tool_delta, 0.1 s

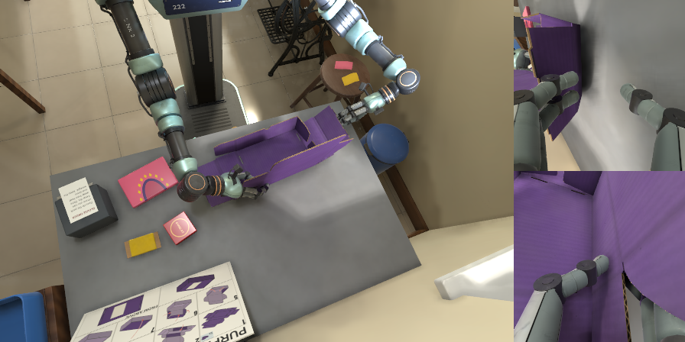R 105 847 254, 87 45 21, 39 -37 -84, 0, tips 0 2 139, 12 21 146, -12 11 145. L 402 833 491, -72 61 -33, 55 79 25, 46, tips 0 32 145, 12 -31 147, -12 -31 147. Base. Camera 895, 10 94 33, 99 -11 0

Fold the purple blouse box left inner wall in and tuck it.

R490491507502499501500t500518488i500477491m500478490 L500485521499500499501t500500500i500500500m500500500 B500500500
